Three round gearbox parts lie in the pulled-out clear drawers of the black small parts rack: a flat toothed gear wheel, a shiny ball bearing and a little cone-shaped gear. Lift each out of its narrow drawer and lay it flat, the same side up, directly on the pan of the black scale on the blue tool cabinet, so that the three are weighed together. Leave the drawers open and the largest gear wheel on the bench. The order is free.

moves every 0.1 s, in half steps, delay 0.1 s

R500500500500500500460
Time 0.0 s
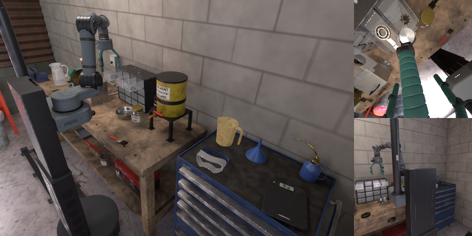C531 R383610601500600500573500431128e382534542

R508506511500494500460
R521516529500484500460
R533526545500476500460
R540532555500472500460
R544534560500470500460
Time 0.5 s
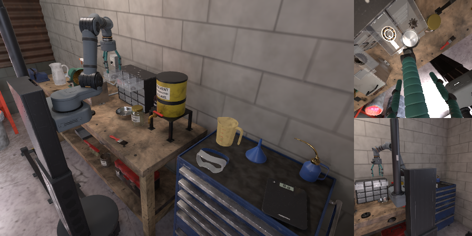C531 R389615609500600499583500444096e385538551

R542534561503468500460
R542532561503468500460
R544532560502468499460
R539530553502470499466
R532526546502476499500
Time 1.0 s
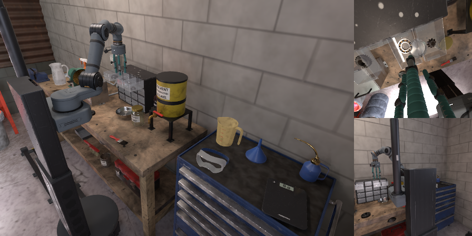C531 R401624625499600499596500471051e390548568

R521516529504484499500
hold
R501498502
hold
hold
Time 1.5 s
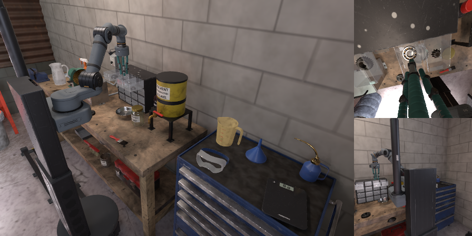C531 R403626629500600501597500477035e392550571

R500514503
R500538503499500498500
R498554501
R498560501
R500554503
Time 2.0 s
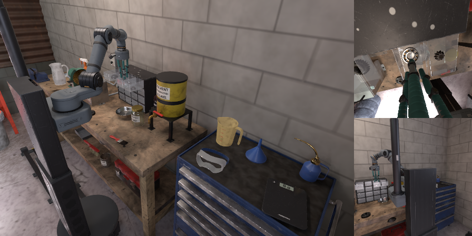C531 R403637629501600500597499477035e392552573

R500546500
R500538500
R500532500
R500522500
R500510500
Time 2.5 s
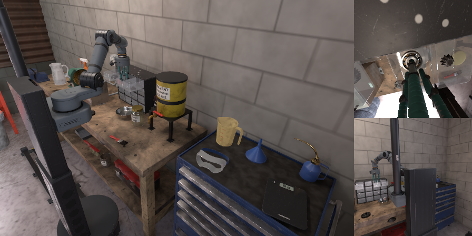C531 R403647629500600500597499477035e393555575

hold
R500498500500500500478
hold
hold
hold
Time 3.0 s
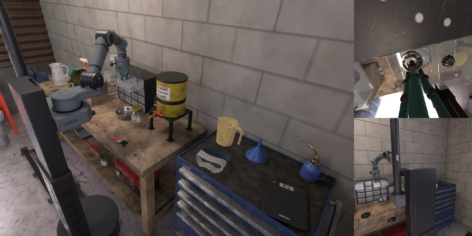C531 R403647629500600500597499477021e393555575

R500500500
hold
hold
R500500500500500500490
hold
hold
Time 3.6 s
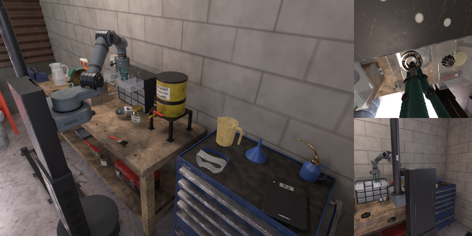C531 R403647629501600500597499477020e393555575

hold
hold
R500470500
R500438500
R500410500
R501402492
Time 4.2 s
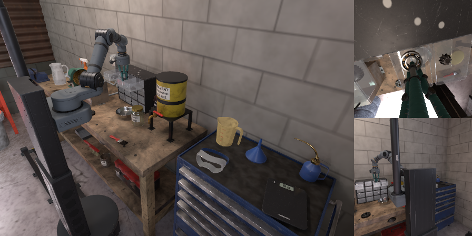C531 R403638629500600500597500477020e392552572

R513422463
R523452431
R534476408
R536492397
R536500397
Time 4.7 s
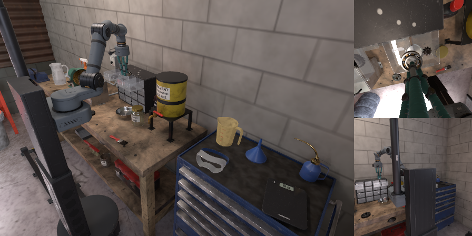C531 R409624614501600501597499477020e395541554

R535502399
R535502399
R534502398
R536500397
R536500397
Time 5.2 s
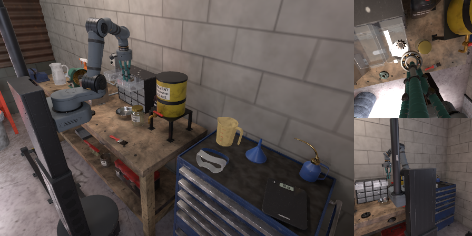C531 R419624586501600501597500477020e398534531

R535502399
R536502401
R541500400
R546500401e507498432
R552500405
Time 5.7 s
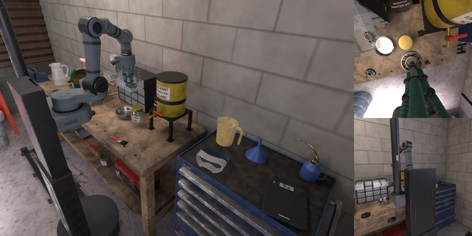C531 R429625559500600501597500477020e398533510

R557500408
R563500414
R563500421
R557498433
R546498451
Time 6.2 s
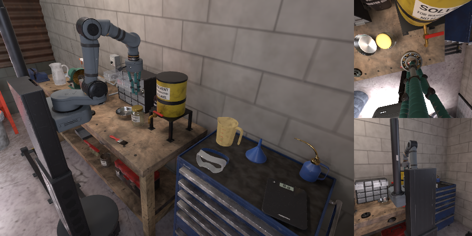C531 R445625535499600500597501477020e402533500

R525498474
hold
hold
hold
R500500500
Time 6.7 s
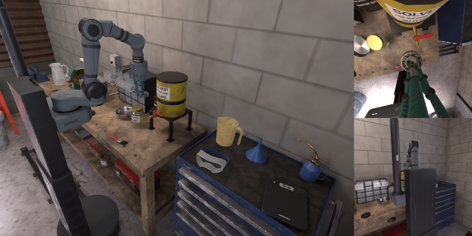C531 R450625531500600500597500477020e404533499

B500497500
B500491500
B500484500
B500477500
B500470500
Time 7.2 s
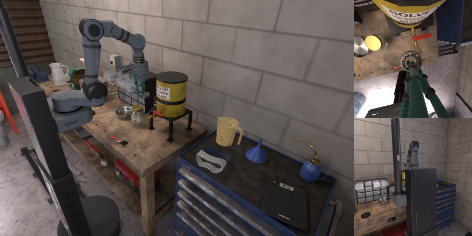C531 R453625528501600499597499477020e408533495

B500464500
B500459500
B500454500
B500449500
B500444500
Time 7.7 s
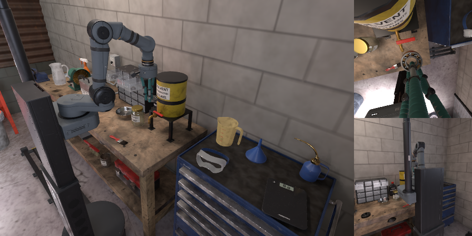C531 R469625512500600500597500477020e425533479

B500440500
B500437499
B500434499
B500432500
B500430500
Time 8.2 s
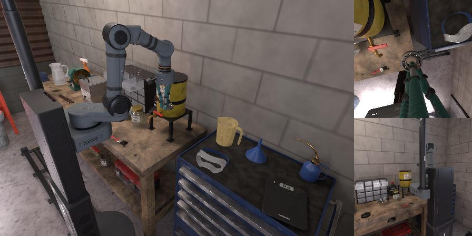C531 R494625489500600500597500477020e451533455

B500428500
B500427500
B500427500
B500428500
B500430500
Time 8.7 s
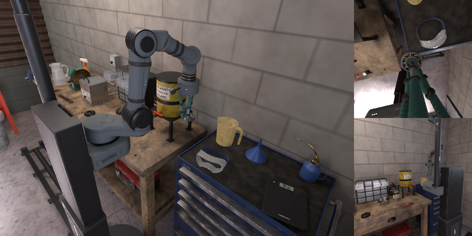C531 R523625462500600500597500477020e480533428

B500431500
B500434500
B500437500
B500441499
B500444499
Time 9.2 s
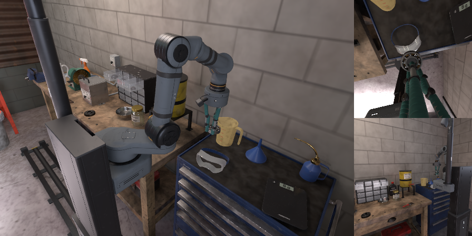C531 R550625437500600500597500477020e506533403

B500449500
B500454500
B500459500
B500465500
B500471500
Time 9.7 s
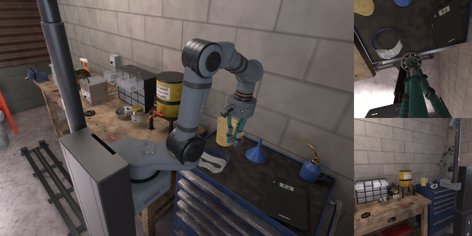C531 R568625419500600500597500477020e523533387

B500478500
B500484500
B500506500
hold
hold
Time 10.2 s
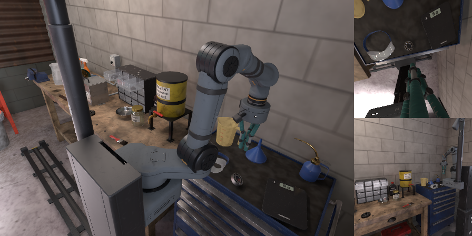C531 R574626413500600500597500477010e526533384

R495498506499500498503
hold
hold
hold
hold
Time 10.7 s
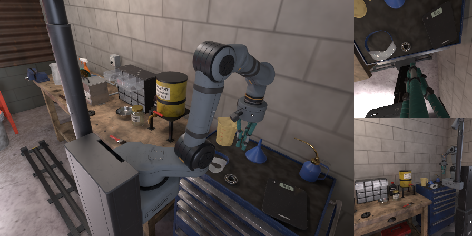C531 R573625415500600500597500477013e526533384

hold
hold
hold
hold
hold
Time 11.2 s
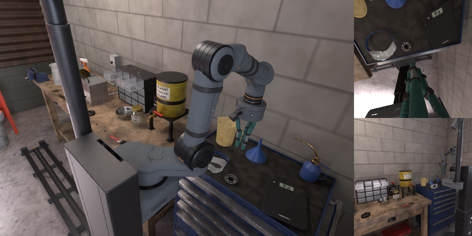C531 R572625415500600500597499477013e526533384

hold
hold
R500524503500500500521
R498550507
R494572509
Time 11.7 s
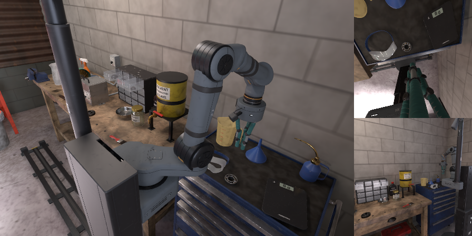C531 R572629416501600500597499477016e527533386

R496586511
R496592511
R493592510
R493590510503500500500
R496586511
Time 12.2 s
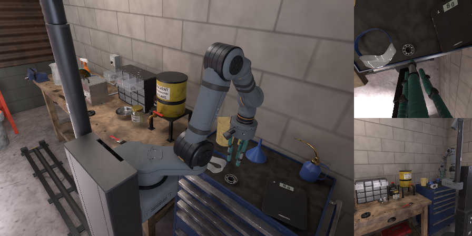C531 R570653419500600499597500477034e539537396

R496572508
R496552505
R497526502
R498508501
hold
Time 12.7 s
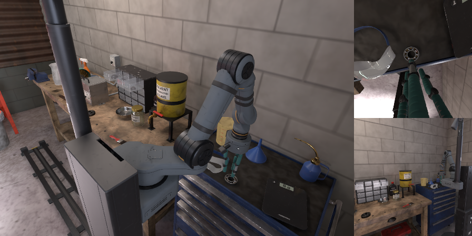C531 R570667420500600500597500477034e547542403

hold
R504528499
R506556498
R506564498
R503558498
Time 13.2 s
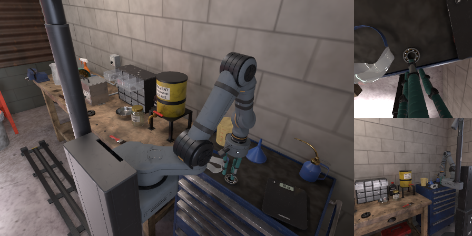C531 R570675420499600500597501477034e554547408

R499550498
R499540498
R500522500
hold
hold
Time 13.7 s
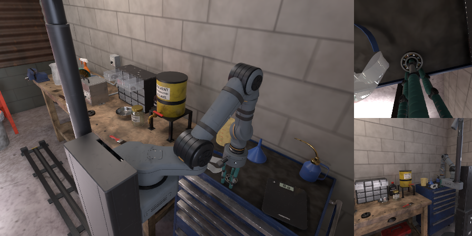C531 R571685420500600500597500477034e560554412

R499498498500500500478
hold
hold
hold
hold
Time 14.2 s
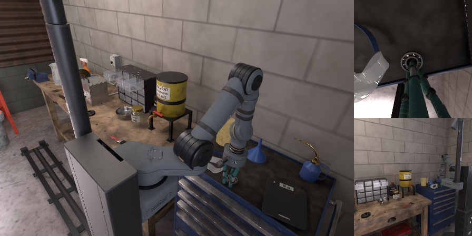C531 R570685420500600500597500477021e560554412

hold
hold
hold
R500472500
R500440500500500500490
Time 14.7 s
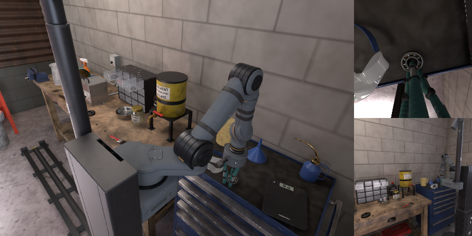C531 R570685420500600500597501477020e558552411

R504414499
R512404493
R540420480
R568446467
R588472458
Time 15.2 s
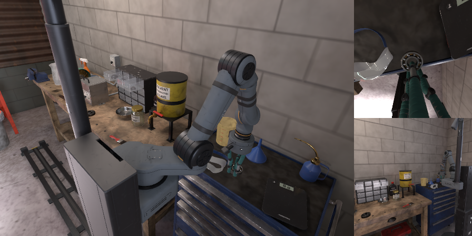C531 R576663417500600500597500477020e549541397

R594490453
R593498451
R593496451
R594496453
R594496453
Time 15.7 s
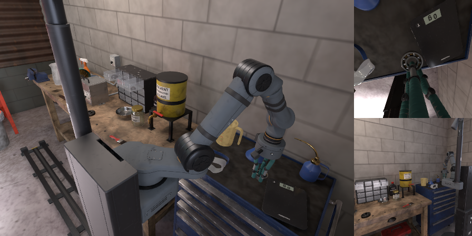C531 R601660404499600500597501477020e562548390

R594498453
R593498451
R592506452
R585516457
R557534473
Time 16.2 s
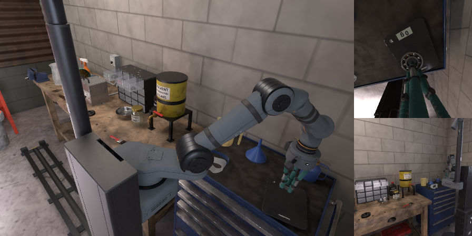C531 R626661391498600500597502477020e577562383

R529546489
R510530500
R501508502
hold
R498498501
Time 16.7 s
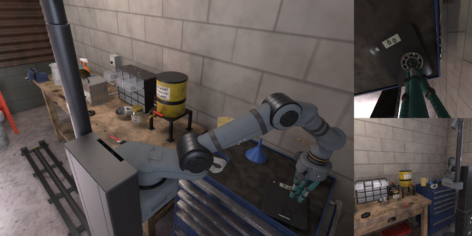C531 R632668388500600500597500477020e580567383

hold
hold
R500498503
R500498503
hold
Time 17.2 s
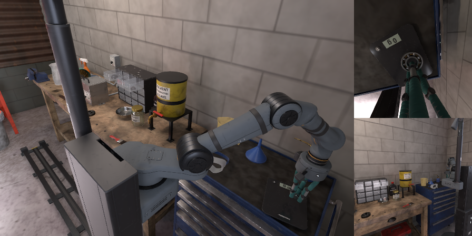C531 R632668389500600500597500477020e580567383

hold
R499522498
R497544500499500498500
R497548500
R500538503
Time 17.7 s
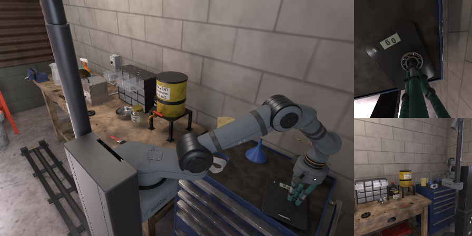C531 R632676389500600500597500477020e582570383

R500528500
R502518499
R499508498
hold
hold
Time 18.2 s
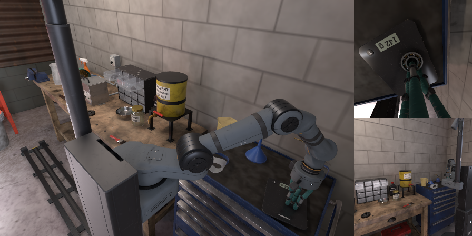C531 R631680389500600500597500477020e583573384

hold
hold
hold
R502500499
hold
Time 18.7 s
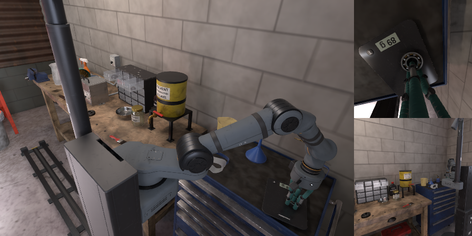C531 R631680389500600500597500477020e583573384

hold
hold
R500502500500500500515
hold
hold
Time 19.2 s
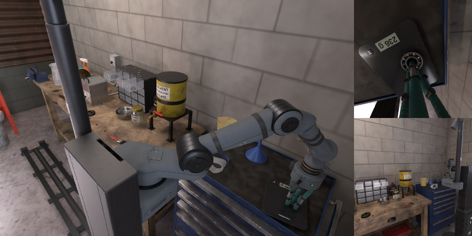C531 R632681389500600500597500477026e584573383

hold
hold
hold
R500482500
R500450500
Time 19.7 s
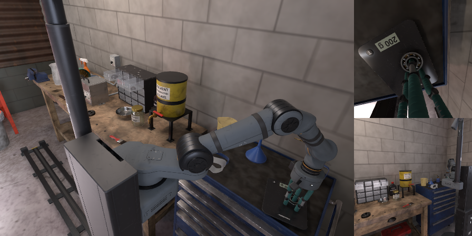C531 R632679389500600500597500477035e583572383

R497420502
R491402504
R478400514
R459408528
R435428543
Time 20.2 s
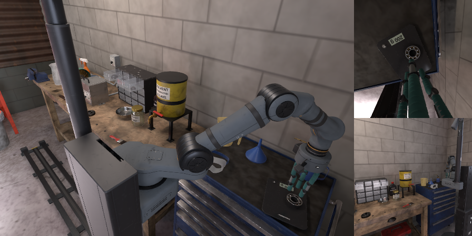C531 R627655392501600500597499477035e573557384

R419450555
R411464561e434450521
R408474560
R407478559
R406478562
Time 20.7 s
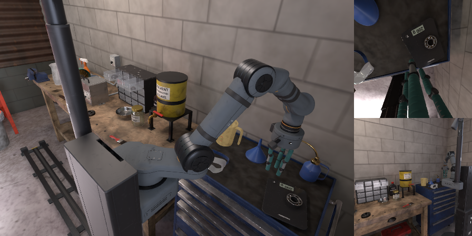C531 R604645407502600500597498477035e554543390

R406478564
R405478563
R406478562
R406478562
R406480562
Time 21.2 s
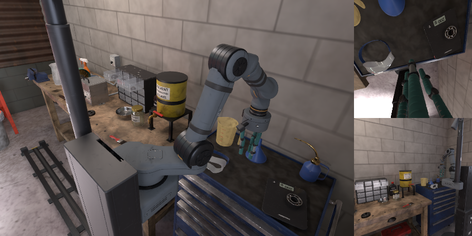C531 R578638424501600500597499477035e535535395

R406480562
R406478562
R406478562
R407478563
R409478562
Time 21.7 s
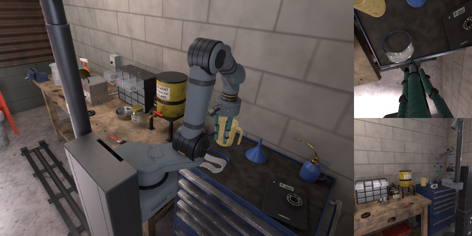C531 R553632440501600500597499477035e521533398

R406478562
R406478562
R419480555
R435484543
R460492527
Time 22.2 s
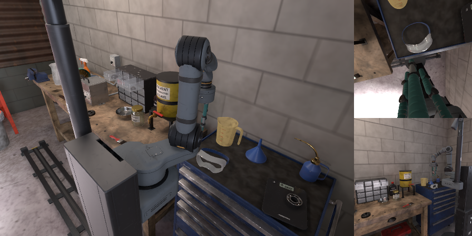C531 R530627455501600499597499477035e513533403

R486496511
R498500501
hold
hold
B500501500
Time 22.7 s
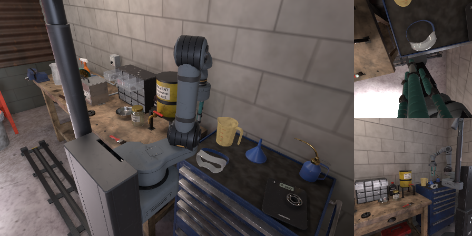C531 R528626456500600500597500477035e513533403

B500505500
B500511500
B500518500
B500524500
B500529500
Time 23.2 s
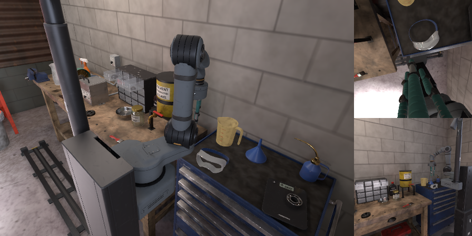C531 R523626461500600500597500477035e507533408

B500534500
B500540500
B500545500
B500549500
B500553500
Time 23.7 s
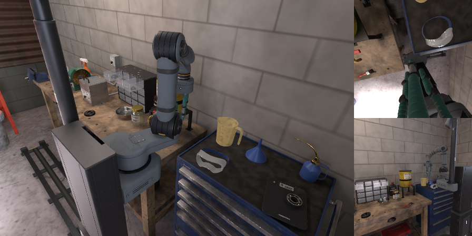C531 R507626477500600500597500477035e491533424

B500557499
B500561499
B500564500
B499567500
B499569500
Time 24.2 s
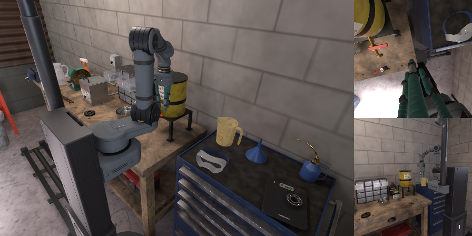C531 R483626500500600500597500477035e466533447

B500571500
B500572500
B500573499
B500573499
B499573500
